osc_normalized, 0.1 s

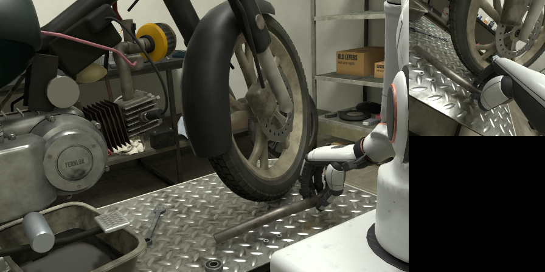R 522 -232 57, 29 5 -96, 96 4 29, 19, tips 22 48 175, 29 89 179, 5 88 179, -18 84 173, -40 83 155. Camera -239 498 550, 84 -47 -28, -50 -86 -8

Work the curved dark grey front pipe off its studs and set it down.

[0.001, 0.001, -0.020, 0.036, 0.095, -0.016, 0.94, 0.000, 0.000, 0.000, 0.000, 0.000, 0.000, 0.000, 0.000, 0.000, 0.000, 0.000, 0.000, 0.000, 0.000, 0.000]
